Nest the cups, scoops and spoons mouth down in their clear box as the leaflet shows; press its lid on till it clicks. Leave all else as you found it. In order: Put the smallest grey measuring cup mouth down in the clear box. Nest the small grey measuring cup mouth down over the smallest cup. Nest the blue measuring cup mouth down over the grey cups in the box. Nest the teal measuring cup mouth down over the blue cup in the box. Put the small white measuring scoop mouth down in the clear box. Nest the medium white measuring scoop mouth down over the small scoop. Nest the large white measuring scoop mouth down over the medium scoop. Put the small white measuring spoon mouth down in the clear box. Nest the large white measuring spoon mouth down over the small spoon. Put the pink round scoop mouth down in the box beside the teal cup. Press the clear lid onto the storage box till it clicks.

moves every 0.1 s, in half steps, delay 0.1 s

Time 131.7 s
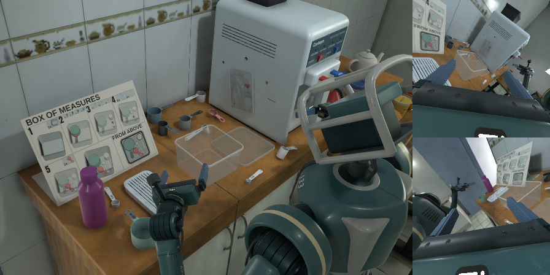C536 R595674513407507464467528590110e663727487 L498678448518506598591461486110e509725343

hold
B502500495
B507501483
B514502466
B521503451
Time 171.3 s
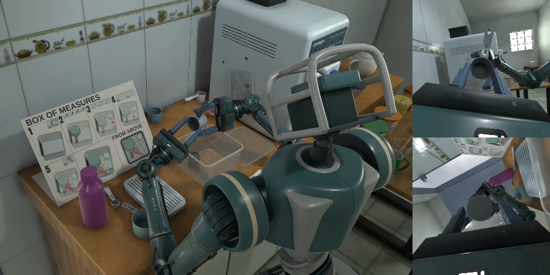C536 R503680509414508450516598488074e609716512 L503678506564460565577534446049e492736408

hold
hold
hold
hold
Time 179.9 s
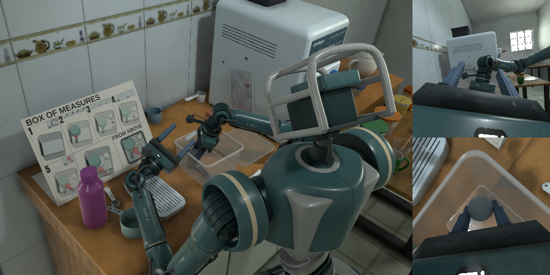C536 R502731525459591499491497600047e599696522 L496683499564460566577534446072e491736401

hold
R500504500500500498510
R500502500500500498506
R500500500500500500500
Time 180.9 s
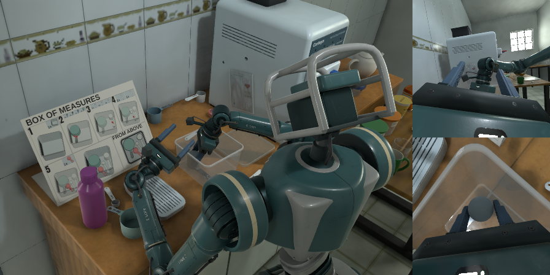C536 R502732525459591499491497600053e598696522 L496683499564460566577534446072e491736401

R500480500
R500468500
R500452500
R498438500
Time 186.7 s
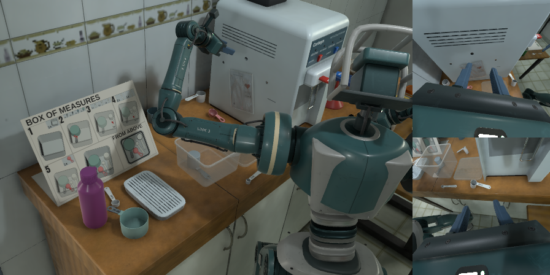C536 R648691531433564537549500587053e740693473 L539642579570548553549522416042e487671502

B505495485
hold
hold
hold
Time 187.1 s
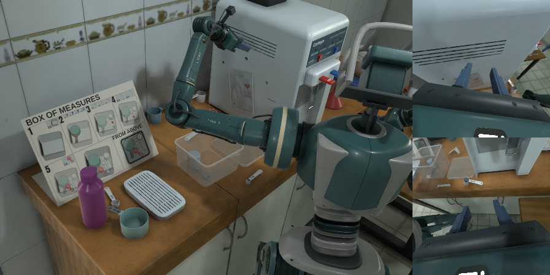C536 R654690530435564540553500585053e742693470 L546642583572547550546522414042e490671506

hold
hold
hold
L489512503499498504500
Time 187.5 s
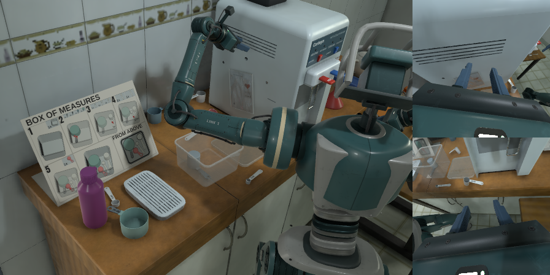C536 R654691530435565540553500585053e742693470 L546642583572547550546522414042e490671506

L475526508496496507500
L455542516493494511500
L437560521490492516500
L426572525489488520500
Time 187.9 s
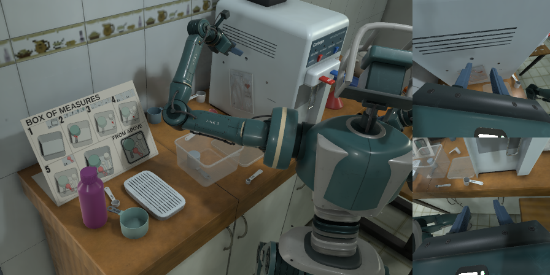C536 R654690531435564540553500585053e742693470 L537651586566556551547522415042e488669502

L423576526488488522500
L421576526488488522500
L420578525488488522500
L418578525488488522500
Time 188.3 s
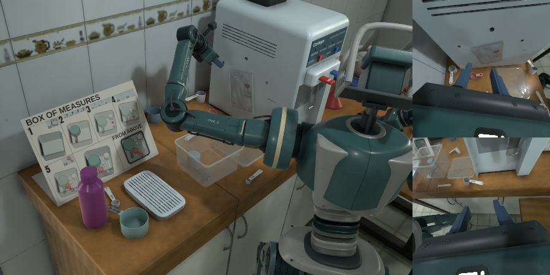C536 R654691531435564540553500585053e742693470 L522666591553568551551522417042e487667499

L418580525488488522500
L420578525488488522500
L420578525488486522500
L422576524486486521500
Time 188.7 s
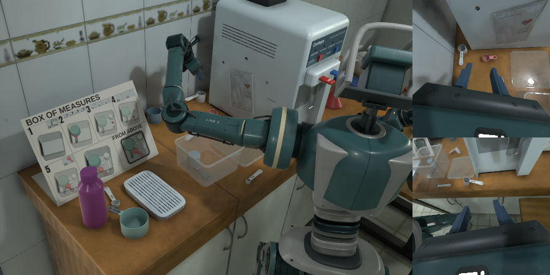C536 R654691531435565540553500585053e742693470 L504683597537579548554523419042e488670501

L418576523486488521500
L420576523488488522500
L420576525488488522500
L422572524488488522500
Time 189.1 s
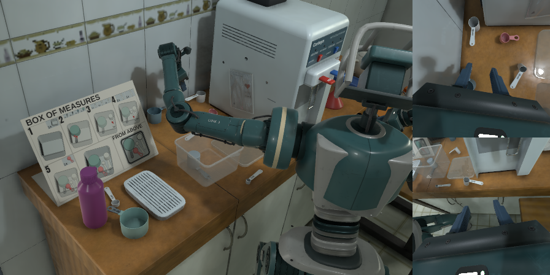C536 R654690530435565540553500585053e742693470 L484702603517589542558525422042e493676511

L431566520491488520500
L449548516494492515500
L467530510496494509500
L484514506
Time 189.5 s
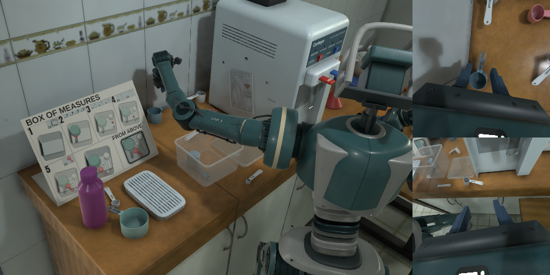C536 R654691531435565540553500585053e742693470 L472713606505593537560527425042e497677518

hold
hold
L500498500500500502500
hold
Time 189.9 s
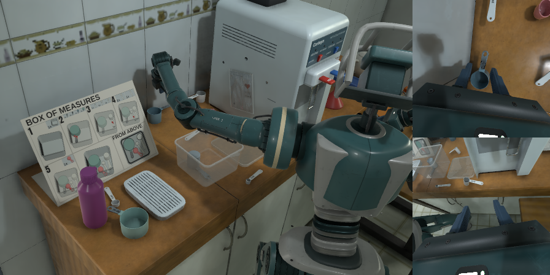C536 R654691531435565540553500585053e742693470 L472714607504593537560527425042e498677518

hold
L501510502
L502522507
L505538512
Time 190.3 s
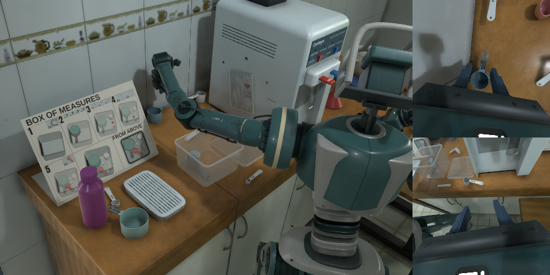C536 R654690530435565540553500585053e742693470 L472715607504593537560527425042e498678518

L507550512500498500500
L507552512
L505548514
L505542514
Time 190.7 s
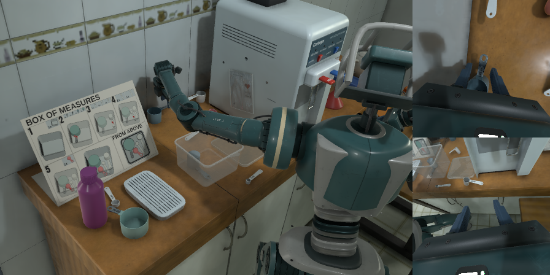C536 R654690530435565540553500585053e742693470 L473726610504593537561527425042e501682521

L501532511
L500522508
L500514506
hold
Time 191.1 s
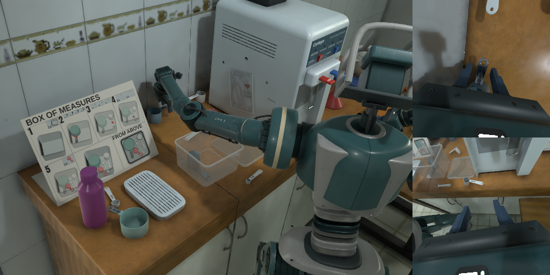C536 R654691531435565540553500585053e742693470 L474732612504593537560527425042e503683523

hold
L500500500500500500468
hold
L500500500
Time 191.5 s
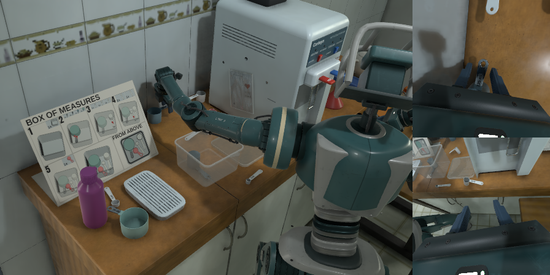C536 R654691531435565540553500585053e742693470 L474732612504593537560527425037e503683524

hold
hold
hold
hold
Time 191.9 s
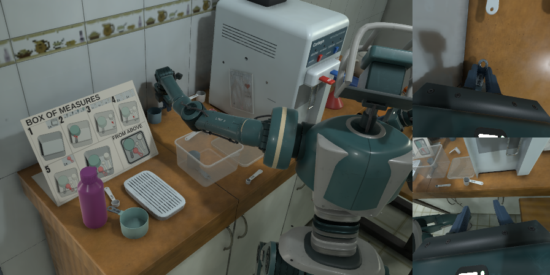C536 R654691531435565540553500585053e742693470 L474732612504593537560527425019e503683524

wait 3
L500498500
L500488500
L500476500
L503456497
L506438493
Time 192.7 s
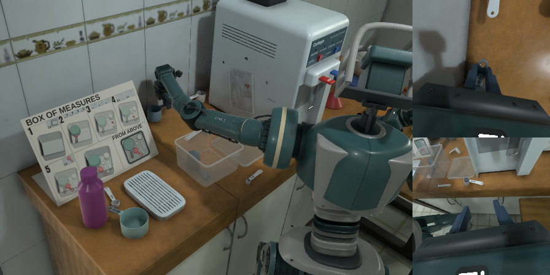C536 R654691531435565540553500585053e742693470 L474728612503593537560527425019e503682523

L512420486
L518412478
L522408468
L528404464500500498500
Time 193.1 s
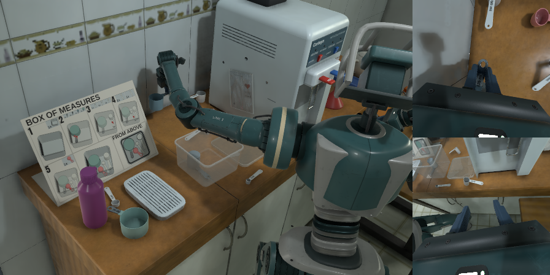C536 R654691531435565540553500585053e742693470 L477708607503593537560528425019e497676517

L530402462
L530402462
L530402462
L530402462
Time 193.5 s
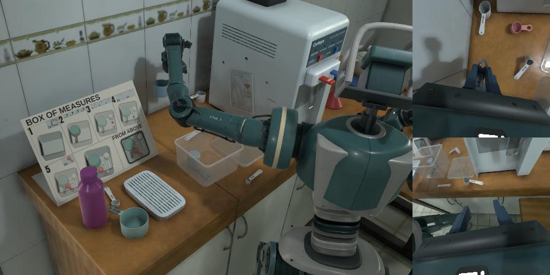C536 R654691531435565540553500585053e742693470 L484686599503593537561528426019e493671513

L528408464
L525416467
L520438476
L514462487
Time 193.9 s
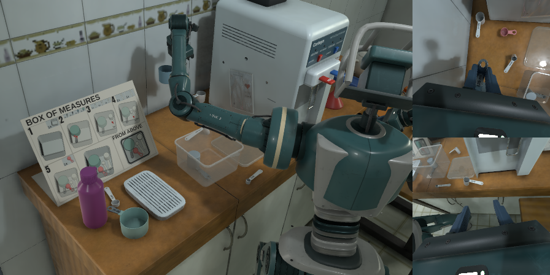C536 R654691531435565540553500585053e742693470 L488669592503593538561528426019e494667514

L504482493
L500494498
hold
hold
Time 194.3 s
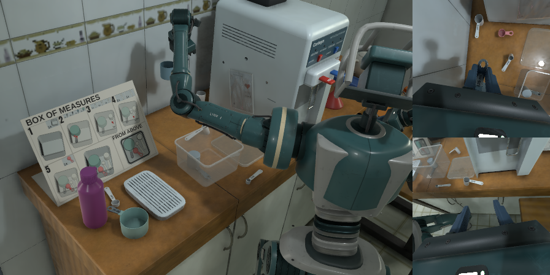C536 R654690531435565540553500585053e742693470 L489666591503593537561528426019e494666515

B499500501
B497503510
B492507526
B487511544
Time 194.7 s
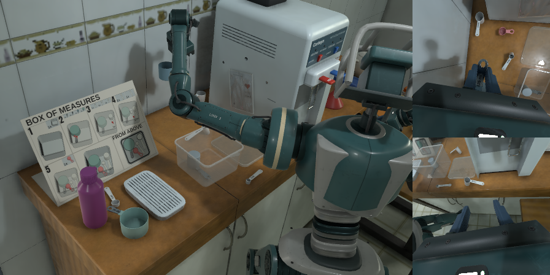C536 R652691531434564539551500586053e741693471 L486666588502593537562528427019e493666513

B483514556
B482515560
B482514558
B484512551
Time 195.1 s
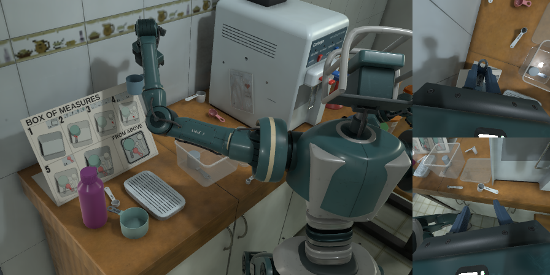C536 R630691530429565527536500593053e730693485 L457666558496593537574528439019e478666488

B489509537
B495505520
B498503510
B496506518
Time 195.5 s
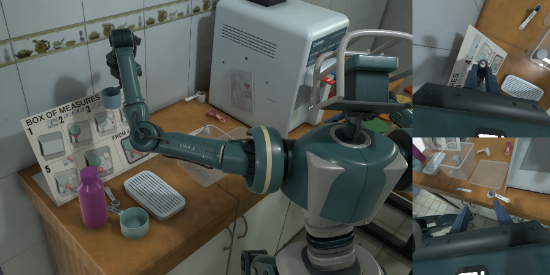C536 R618690527426565520526500596053e720693495 L443666538493593537579528446019e469666467

B492511536
B489516552
B487519560
B486520561
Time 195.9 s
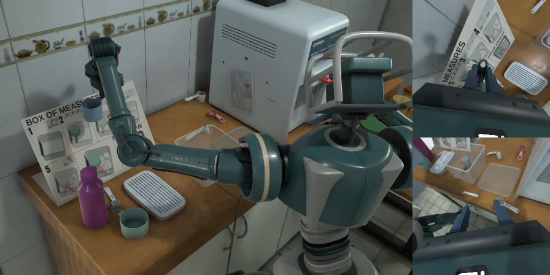C536 R599691524424565509512500599053e704693506 L424666509487593535586528458019e461666443

B487518555
B490514544
B494509527
B498504512
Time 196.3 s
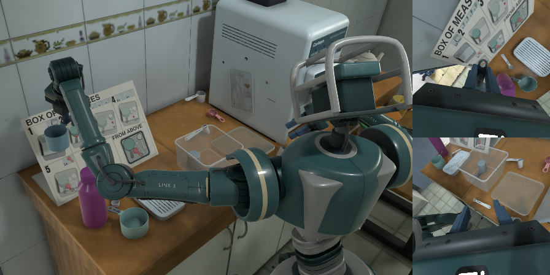C536 R581690517424565499499500600053e688693514 L410666479483593534591528470019e456666418

B499504513
B497510528
B494518546
B493522558
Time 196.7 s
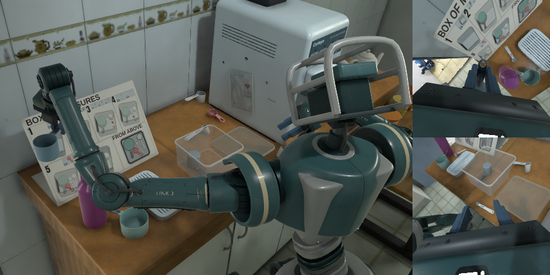C536 R574691515424564494493500600053e683693517 L406666467480593532593528476019e454666411

B492524562
B493522558
B494518548
B496512533
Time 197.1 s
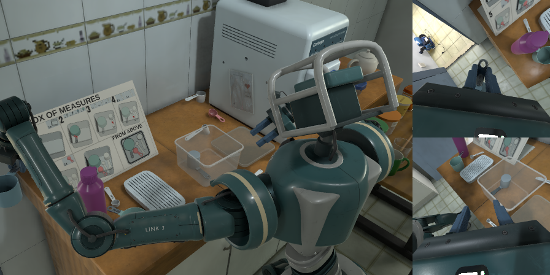C536 R550690503426565481475500597053e658693525 L393666426475593528596528493019e452666380

B498505514
hold
hold
hold
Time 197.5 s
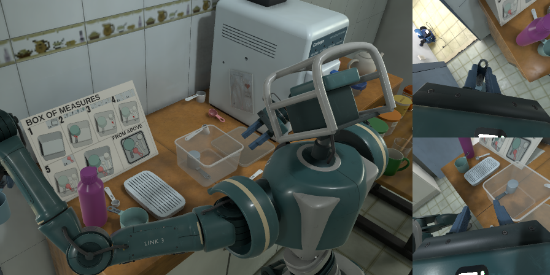C536 R546691500427565478471500596053e649693527 L392666417474593527596528497019e452666370

hold
hold
hold
R491498504499496504533 L510498509504502501500
R479496509496492507500 L521496522510506500500e506498475
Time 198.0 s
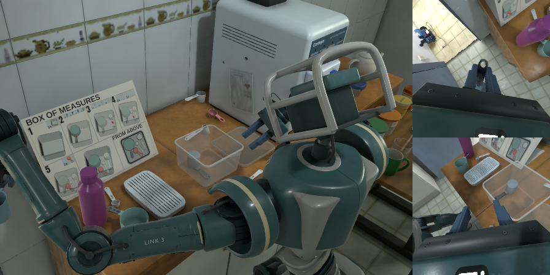C536 R546690500427564478471500596053e649694527 L392666417474593527596528497019e453666370

R463494516493484513500 L536494536518510502500
R448492520491478518500 L552492550526514502500
R438492524488474522500 L563490561531516501500
R438490526488474522500 L569488564531518501500
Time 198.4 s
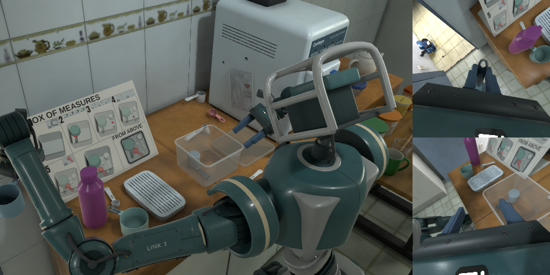C536 R536689504424554464458502591086e640700527 L402665426475587543595530493019e456666360

R437488528488472524500 L570488567533518502500
R437488528488472524500 L570486565534518502500
R437488528488474524500 L570486565534518504500
R437488528488474524500 L570488565532518504500
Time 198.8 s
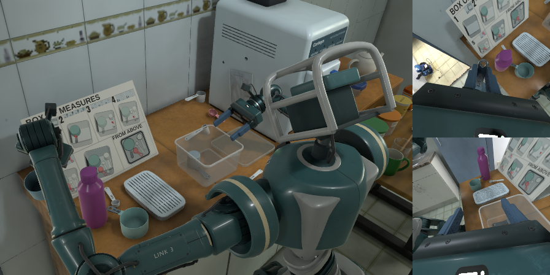C536 R522686510427537443439501579086e623706527 L417663440481573565593534488019e463661348

R437488528490474522500 L569488564533518502500
R439488528490474522500 L569488562533518502500
R441488529488474524500 L569488560534518502500
R441488529488474524500 L569488560534518504500
